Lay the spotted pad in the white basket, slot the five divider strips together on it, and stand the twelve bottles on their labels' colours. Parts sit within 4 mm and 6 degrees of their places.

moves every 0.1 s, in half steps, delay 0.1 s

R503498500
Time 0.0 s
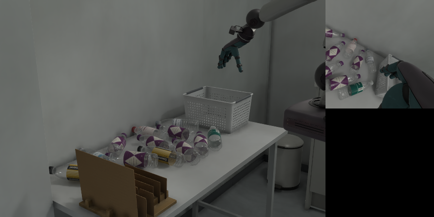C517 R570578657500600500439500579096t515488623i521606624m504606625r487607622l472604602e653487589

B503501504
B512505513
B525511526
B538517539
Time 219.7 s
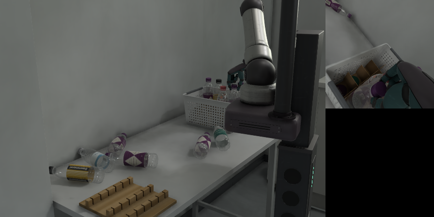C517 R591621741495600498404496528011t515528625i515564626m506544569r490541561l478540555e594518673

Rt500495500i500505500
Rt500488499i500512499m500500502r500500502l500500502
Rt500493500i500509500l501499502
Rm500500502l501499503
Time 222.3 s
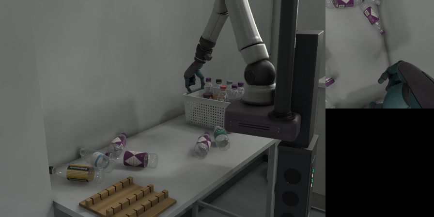C517 R536613706528594518405529494027t515517625i515576626m506544574r490540566l478539560e566497639

R380530416518474495500
R382530417516474499500
R382532417516474501500
R384532418515474503500
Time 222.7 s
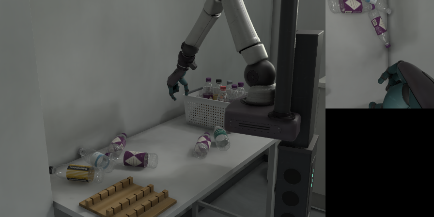C517 R516618693528591532408534483027t515517625i515576626m506544574r490540566l478539560e559497633

R384532418514472505500
R384532418514472508500
R384532418512472511500
R385532420511474512500
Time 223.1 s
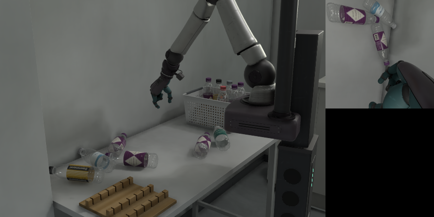C517 R496623680520588543411535471027t515517625i515576626m506544574r490540566l478539560e550500630

R387532421508474513500
R387532421507474515500
R385532420506474516500
R386532422503476520500
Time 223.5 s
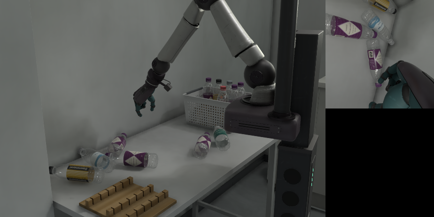C517 R476629667507586550414531460028t515517625i515576626m506544574r490540566l478539560e542505629

R386532422502476521500
R387530424499476522500
R387530424498476523500
R387530424496476524500
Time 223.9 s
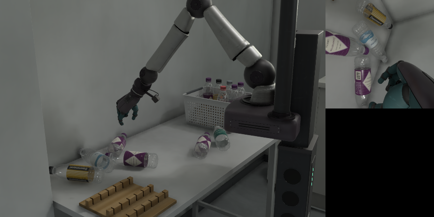C517 R456634654491585552417523449028t515517625i515576626m506544574r490540566l478539560e534512633

R386532425494476525500
R388534429493478527500e462600578
R389548442492480526500e460620582
R397564462494482523500
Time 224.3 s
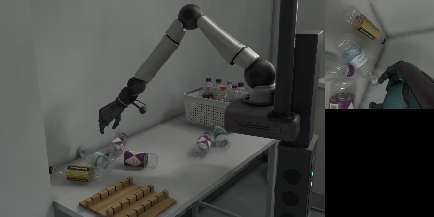C517 R436640641473584547423510437028t515517625i515576626m506544574r490540566l478539560e526525641

R418574489496488517500
R444572507498492510500
R471550514
hold
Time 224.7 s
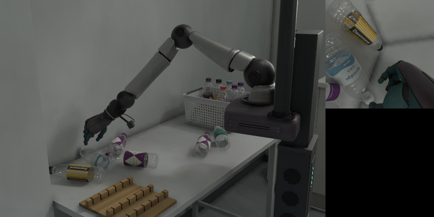C517 R420651636461582542427501431028t515517625i515576626m506544574r490541566l478539560e520545650

R499508504
hold
hold
hold
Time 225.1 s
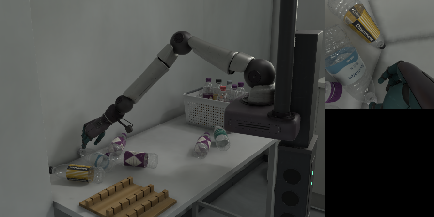C517 R418655637460582542428500431028t515517625i515576626m506544574r490541566l478539560e519550652

hold
hold
R502496504
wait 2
R503498502
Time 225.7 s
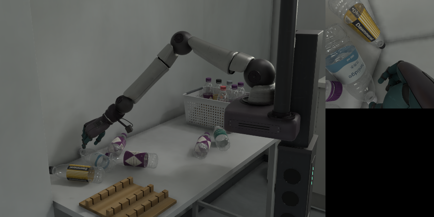C517 R418655638460582542428500431028t515517625i515576626m506544574r490541566l478539560e520550653

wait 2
R488512511500502500500t500501500i500499500
R472526519
R460540528
R459544530500502500500t500501500i500499500
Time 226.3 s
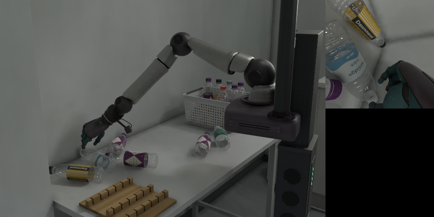C517 R416656639461582542427500431027t515518625i515575626m506544574r490541566l478539560e518552652

R468544529t500506499i500494499m500500499r500500499l500500499
R476540524t500501500i500499500m500500501r500499500l501500500
R486528517t500505499i500495499m500500499r500500499
Rt500499500i500501500m500500501r500500501
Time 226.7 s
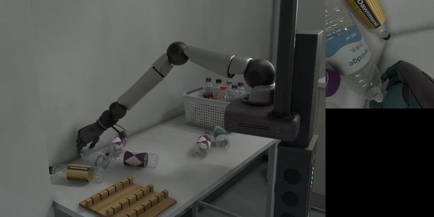C517 R410664644461582542427501432021t515521624i515572625m506544574r490540566l479539559e515561650

hold
Rt500503501i500497501
Ri499497500
Rt500505500i499496500
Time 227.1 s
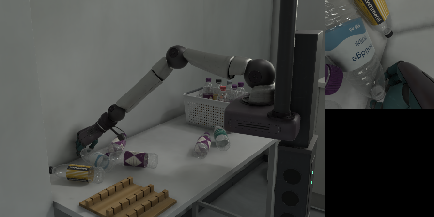C517 R409666645461582542427500432021t515522624i515572625m506544574r490540566l479539560e515564650

Rt500506500i500494500
Rt500505500i500495500
Rt500505500i500495500
Rt500501500i500498500
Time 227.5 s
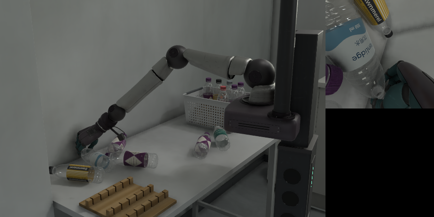C517 R409666645461582542427500432012t515528625i515566626m506544574r490540566l479539560e515564650

Rt500505498i501494498m500500499r500500499l500500499
Rt501509497i502490497m500500497r500500497l500500498
Rt501512497i502488497l500500497
Rt501511497m500500497r500500497
Rm500500497r500500497l501501497
